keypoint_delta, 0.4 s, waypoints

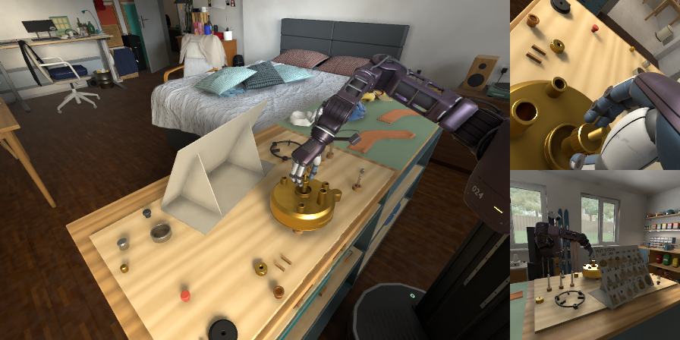R 138 429 562, 0 100 0, -85 0 -53, 31, tips 12 18 104, 20 61 105, 5 61 105, -8 34 55, -18 33 49. Base. Camera 573, -1 58 82, 100 1 0

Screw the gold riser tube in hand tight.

R499500502471501524528500472t500500500i500500500m500500500r500500500l500500501 B500500500
